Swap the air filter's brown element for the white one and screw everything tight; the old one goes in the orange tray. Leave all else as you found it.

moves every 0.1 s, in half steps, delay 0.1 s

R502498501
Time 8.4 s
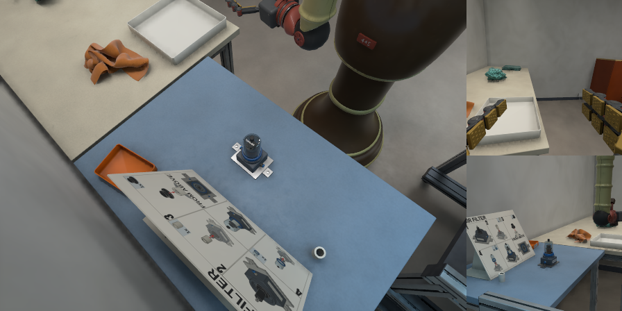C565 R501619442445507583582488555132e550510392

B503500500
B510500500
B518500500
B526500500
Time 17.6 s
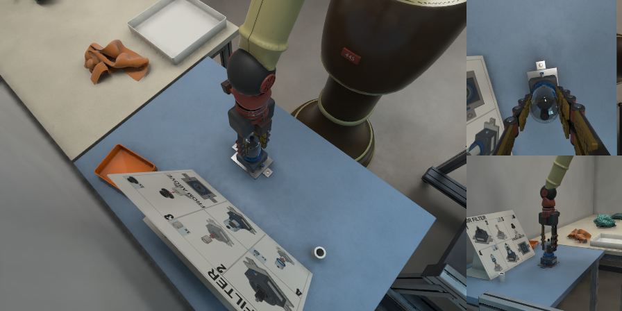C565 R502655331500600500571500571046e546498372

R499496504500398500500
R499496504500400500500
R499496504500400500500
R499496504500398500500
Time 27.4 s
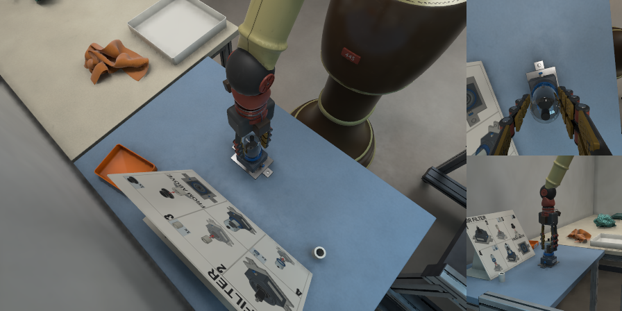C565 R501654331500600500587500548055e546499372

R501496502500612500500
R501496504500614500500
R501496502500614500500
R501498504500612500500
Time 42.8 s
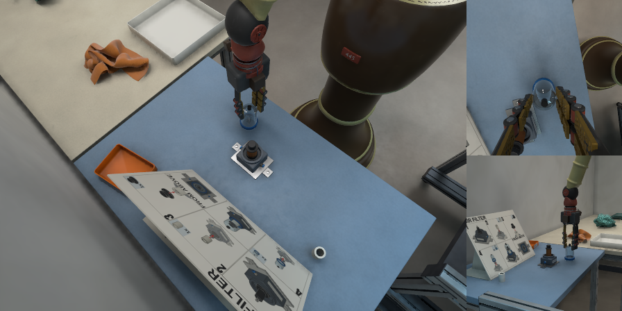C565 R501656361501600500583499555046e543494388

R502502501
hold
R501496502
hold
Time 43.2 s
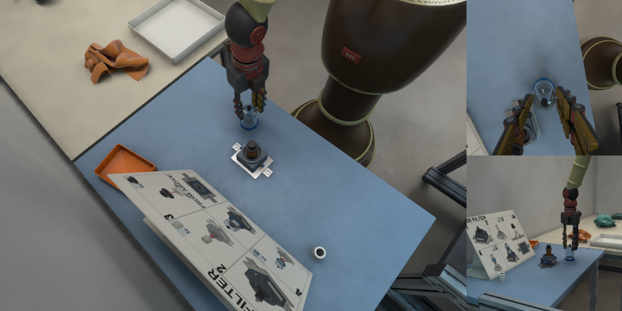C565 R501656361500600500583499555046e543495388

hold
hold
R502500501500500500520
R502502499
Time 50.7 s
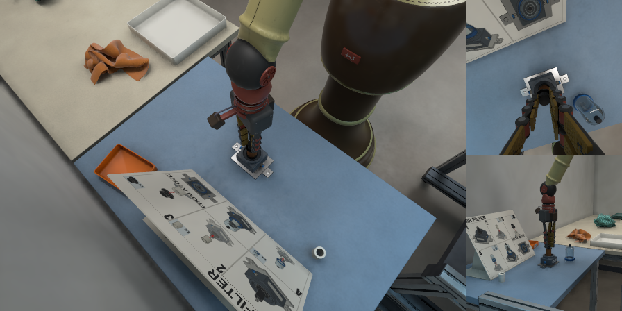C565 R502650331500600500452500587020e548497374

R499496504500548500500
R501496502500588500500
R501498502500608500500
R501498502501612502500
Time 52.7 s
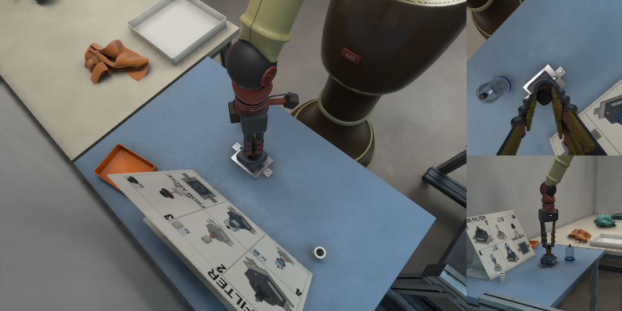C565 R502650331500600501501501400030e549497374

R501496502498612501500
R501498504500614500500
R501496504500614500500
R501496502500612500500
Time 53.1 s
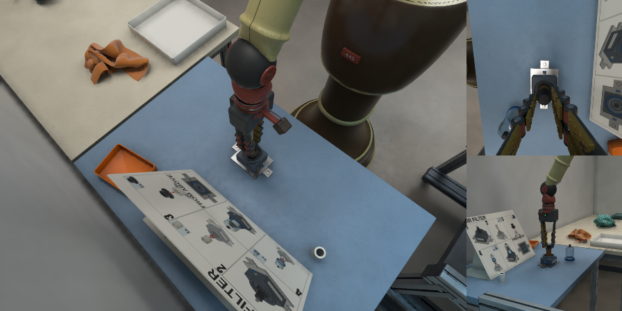C565 R502650331500600500427500432030e549497374

R501496502500612500500
R501498502500614500470
R501498502500614500500
R501496502500606500500
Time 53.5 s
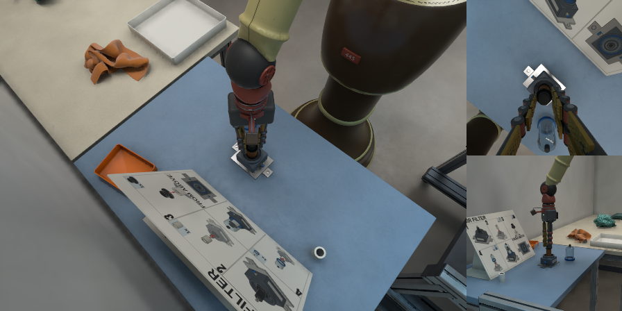C565 R502650331500600500400500507030e548497374

R501496504500566500500
R501496504501516502500
R499496504501456502500
R499496502500412500500
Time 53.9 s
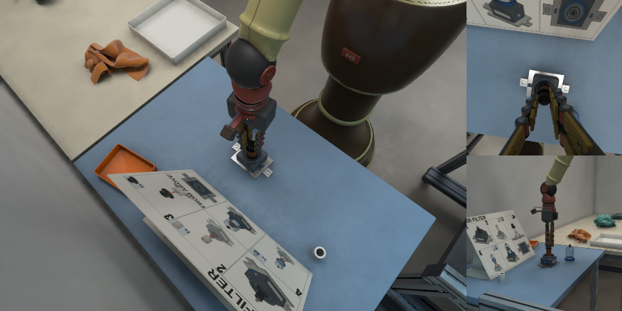C565 R502650331500600500415500553021e549497374

R499496502500390500500
R499496502500384500500
R499496502500384500500
R499496502498386501500
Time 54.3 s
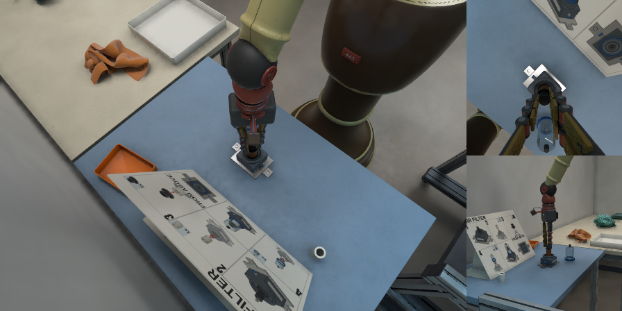C565 R502650331500600500401500484020e549497374

R499496502498386501500
R499496502500386500500
R499496502500386500500
R499496502500386500500
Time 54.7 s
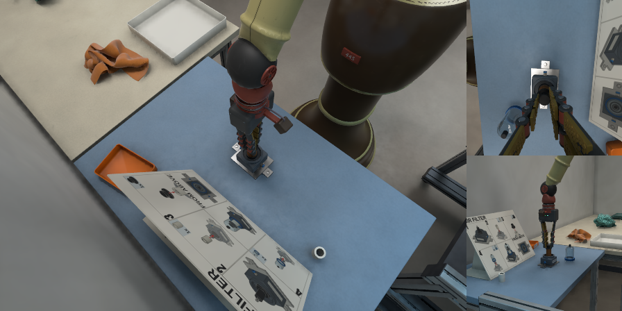C565 R502650331500600500445500417020e549497374

R499496502500386500500
R499496502500386500500
R501496502500386500500
R501496502500388500500
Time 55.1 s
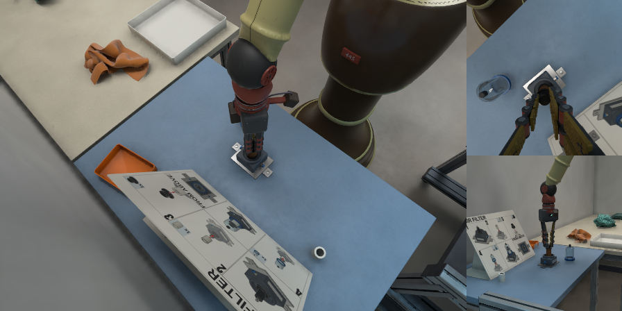C565 R502650331500600500524500403020e549497374

R501496502500388500500
R501496502499386498500
R501496502499386498500
R501496504498386499500
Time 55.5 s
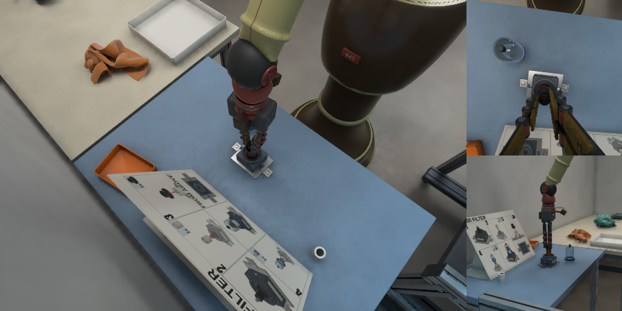C565 R502650331500600501588501452020e549497374

R501496504498386501500
R501496504500386500500
R501496504500386500500
R501496504500388500500
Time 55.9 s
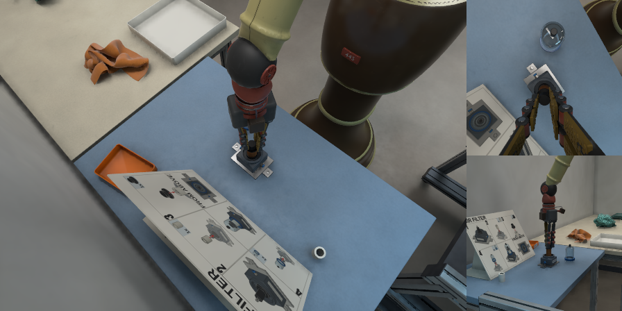C565 R502650331500600500595500532020e549497375

R501496504500388500500
R501496504500386500500
R501496504500386500500
R499496504500386500500
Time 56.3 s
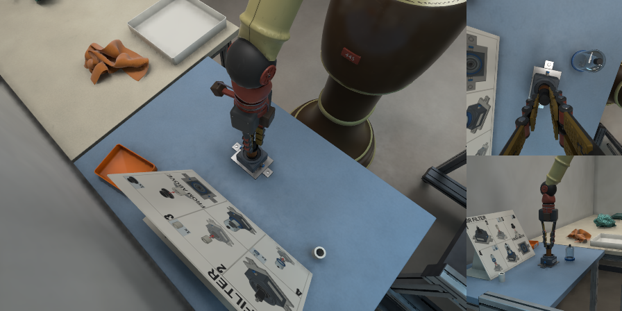C565 R502650331500600500541500591020e549497375

R499496504500386500500
R499496504500394500500
R499496504500432500500
hold
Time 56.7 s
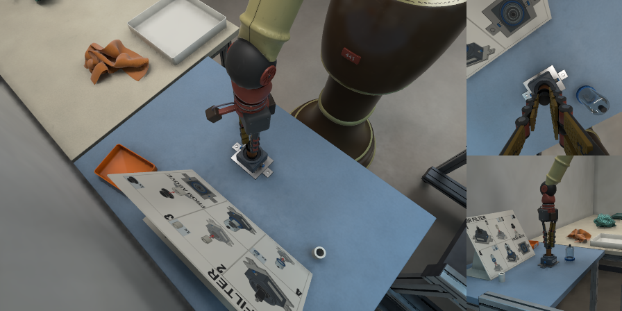C565 R502650331500600500462500592020e549497374

hold
hold
R499496504500502500510
hold
R499496504500504500500
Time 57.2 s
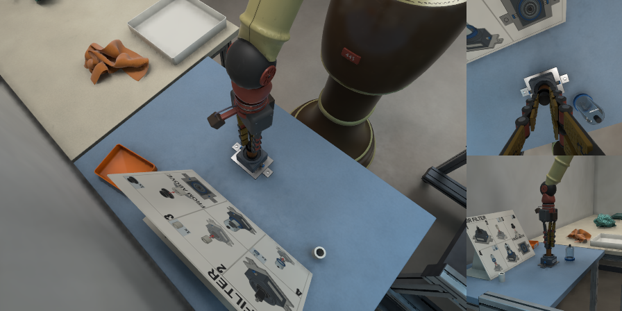C565 R502650331500600500452500588020e549497374

R499496504500512500500
R501498502500548500500
R501498502500588500500
R501498502500610500500
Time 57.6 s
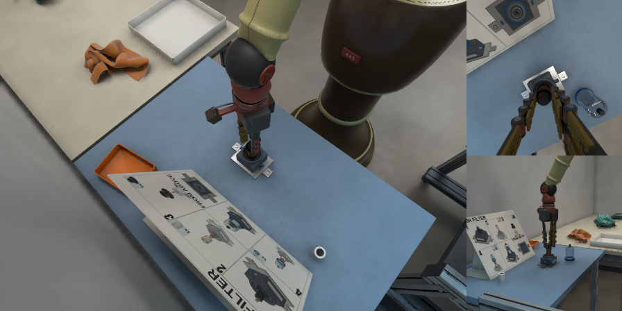C565 R502650331500600500473500596030e549497374

R501496502501614502500
R501496502501614502500
R501496502500614500500
R501496502500614500500
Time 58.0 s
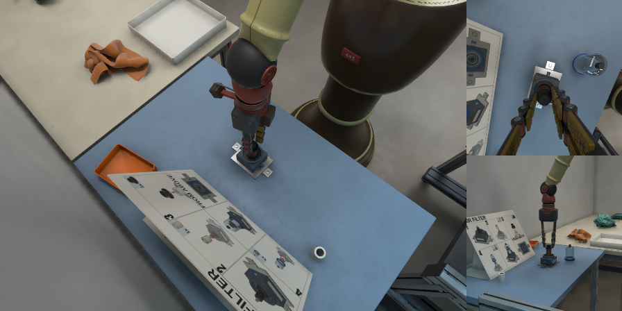C565 R502650331500600500553500585030e549497374

R499496502500612500500
R501498502500612500500
R501498504500614500500
R501496504500614500500
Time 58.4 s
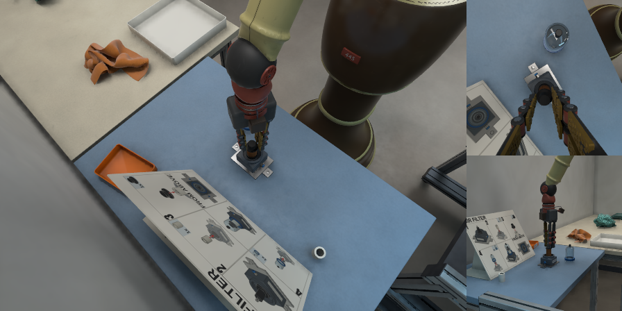C565 R502650331500600500598500519030e549497374

R501496502500612500500
R501496502500612500500
R501498502500614500500
R499496504500614500500
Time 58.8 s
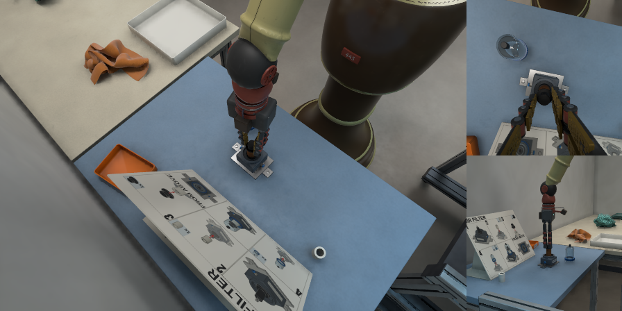C565 R502650331500600500581500441030e549497374

R501496504500612500500
R501496502500612500500
R501498502500614500500
R501498502500614500500
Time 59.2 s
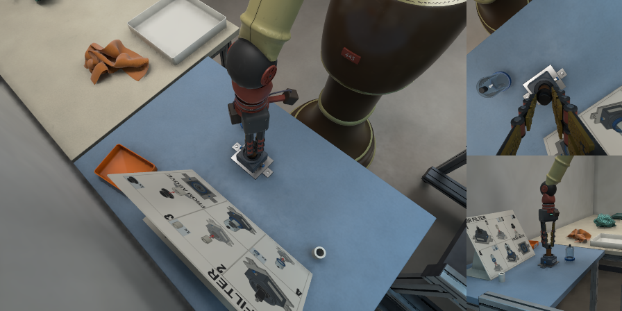C565 R502650331500600500511500401030e549497374

R501496504500612500500
R501496504500612500500
R501496504500614500500
R501496502500614500500
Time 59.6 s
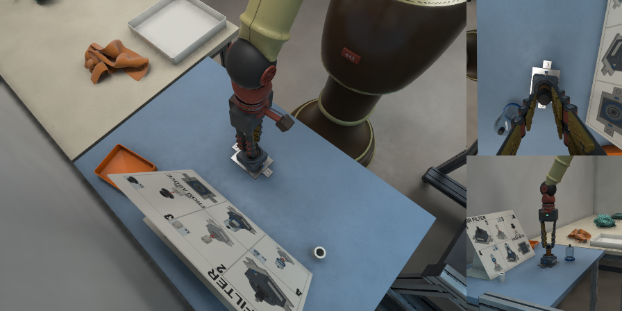C565 R502650331500600501435500424030e549497374

R501496502500614500500
R501498502500612500500
R501498504500612500470
R499496502501614502500
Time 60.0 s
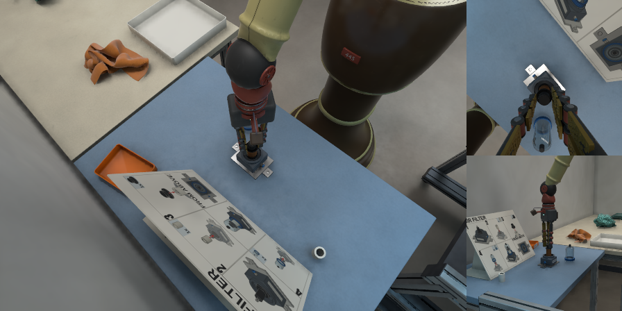C565 R502650331500600500400500496030e549497374

R499496502501606502500
R501496502500566500500
R501498502500516500500
R501496502498456501500
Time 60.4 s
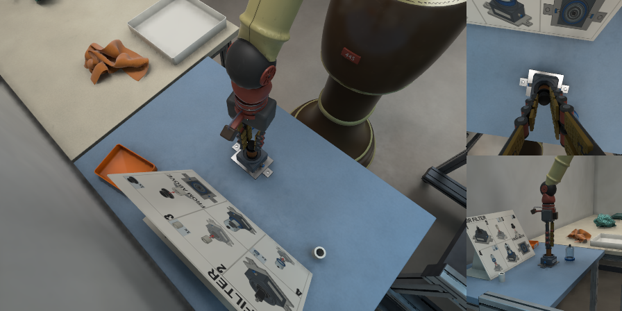C565 R502650331500600500416500554021e549497374

R499496502498410501500
R499496502500390500500
R499496502500386500500
R499496502498386501500
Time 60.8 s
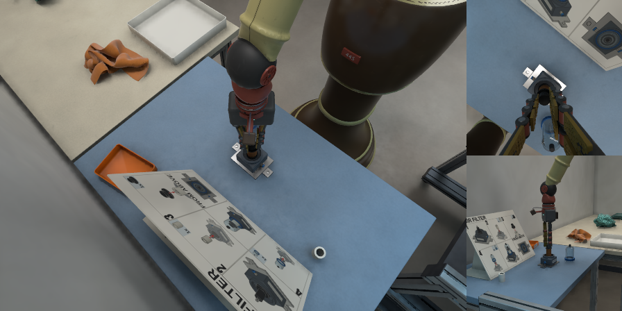C565 R502650331500600501400500494020e549497374

R499496502498386501500
R499496502498386501500
R499496502500386500500
R499496502500386500500
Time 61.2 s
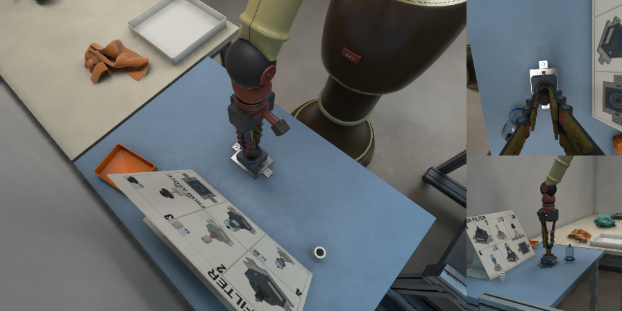C565 R502650331500600500437500422020e549497374

R501496502498388501500
R501496502498388501500
R501496502498386501500
R501496502498386501500
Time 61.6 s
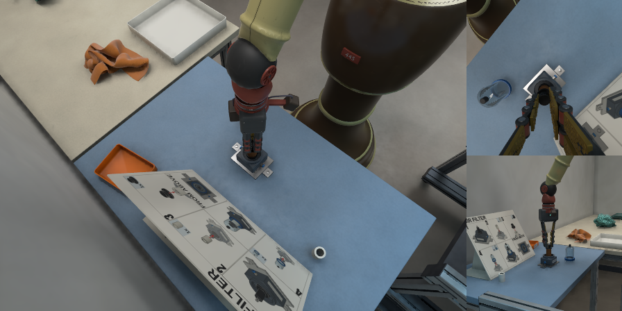C565 R502650331500600500514500401020e549497374

R501496502500386500500
R501496502500386500500
R501496504499386498500
R501496504499388498500
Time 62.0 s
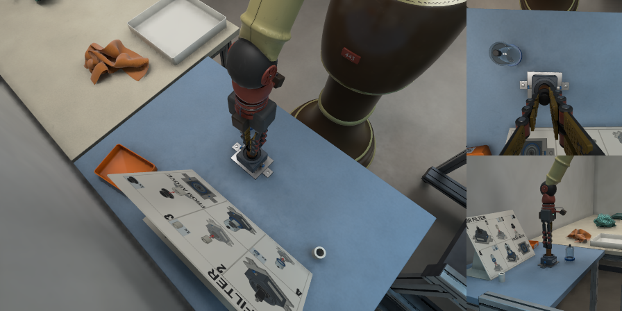C565 R502650331499600500583501444020e549497374

R501496504500388500500
R501496504500386500500
R501496504500386500500
R501496504500386500500
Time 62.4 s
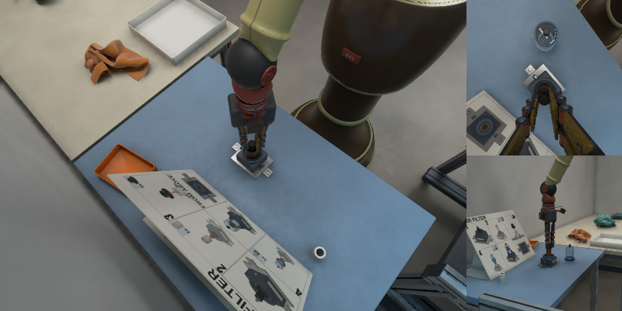C565 R502650331500600500597500522020e549497374

R499496504500386500500
R499496504500386500500
R499496504499388498500
R499496504500388500500
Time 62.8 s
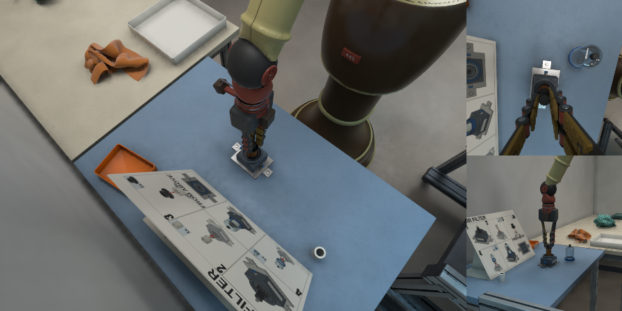C565 R502650331500600500549500587020e549497375

R499496504500386500500
R499496504498386501500
R499496504500394500500
R499496504500432500500
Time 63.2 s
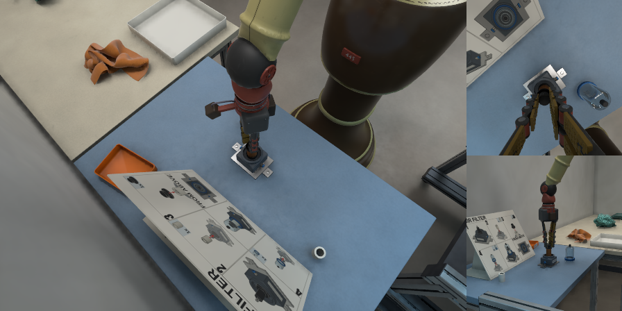C565 R502650331500600500471500596020e549497375

R499496504500474500500
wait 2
R499496504500502500510
hold
R499496504500504500500
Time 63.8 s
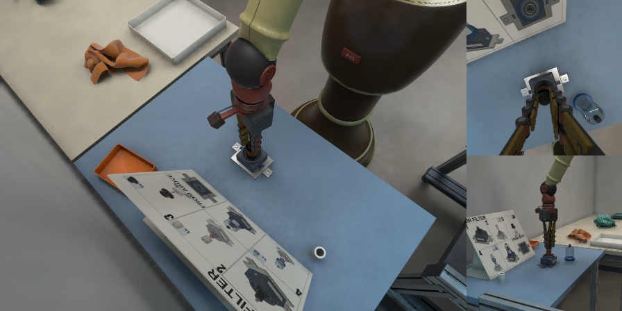C565 R502650331500600500452500588020e549497375

R499496504500512500500
R499496504500548500500
R499496504500588500500
R499496504501612502500
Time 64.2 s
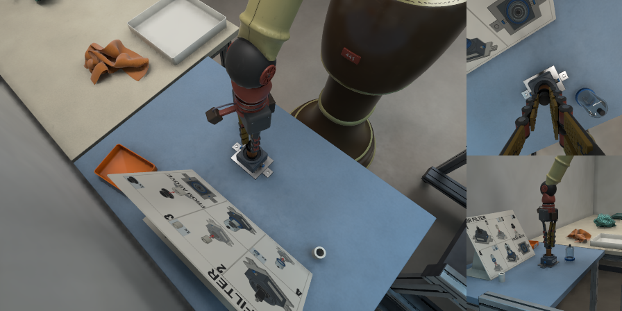C565 R502650331500600500473500596022e549497375

R499496502501616502500
R500498500500614500500
R500498500500612500500
R501498502500612500500
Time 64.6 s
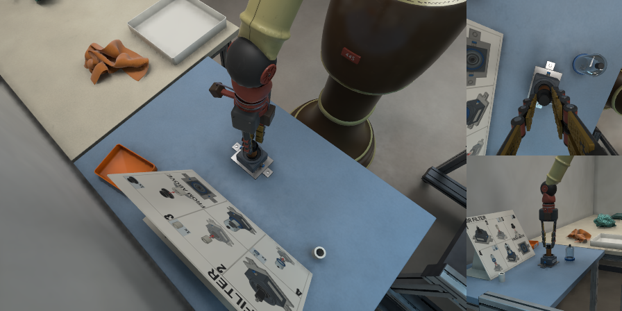C565 R502650331500600500553500585030e549497375

R501496504500614500500
R501496504500614500500
R501496504500614500500
R501496502500612500500
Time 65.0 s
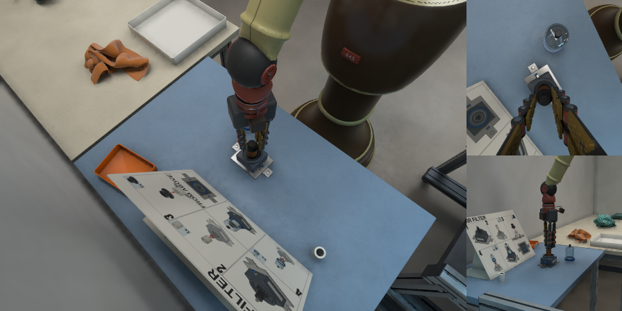C565 R502650331500600500598500519030e549497375

R501496502500612500500
R501496502500614500500
R501498502500614500500
R501498502500612500500
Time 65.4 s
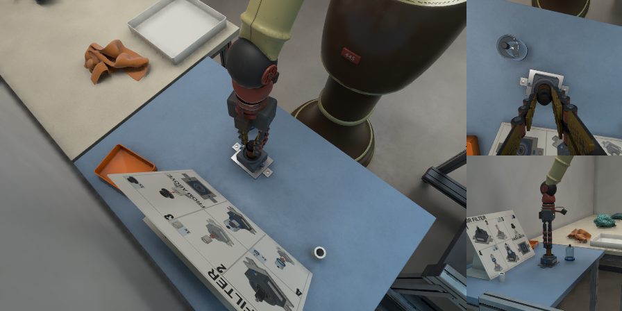C565 R502650331500600500580501441030e549497375

R501496504500612500500
R499496504500614500500
R499496504500614500500
R501498502500614500500
